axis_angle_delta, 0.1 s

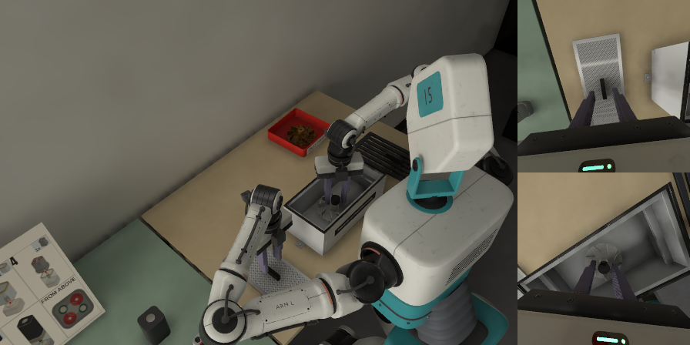R 351 -7 68, 0 0 -100, -54 -84 0, 37. L 306 285 71, 0 -1 -100, 12 -99 1, 42. Base. Camera -262 704 1147, 57 -40 -72, -62 -78 -5

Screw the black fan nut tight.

right position: 0.0 0.0 -0.1; rotation: 0.00 0.00 1.00 26.5
left position: 0.0 0.0 0.0
base: 0.0 0.0 0.0
